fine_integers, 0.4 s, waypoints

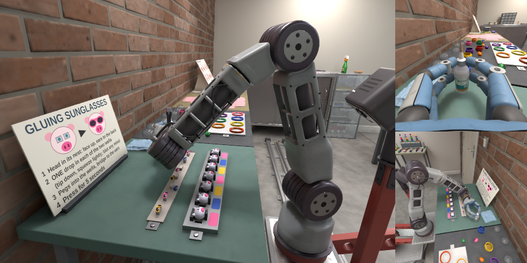R 757 -110 73, 26 -96 -9, -97 -26 0, 13, tips 18 -14 147, 18 15 146, -18 23 146, -18 -21 146. Camera 522 652 332, 17 -93 -32, -98 -18 1
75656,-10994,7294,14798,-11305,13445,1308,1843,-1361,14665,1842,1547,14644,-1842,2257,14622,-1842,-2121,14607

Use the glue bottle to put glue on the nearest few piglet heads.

75654,-10994,5894,14812,-11311,13432,1470,1843,-1469,14655,1842,1651,14644,-1842,2360,14622,-1842,-2226,14606
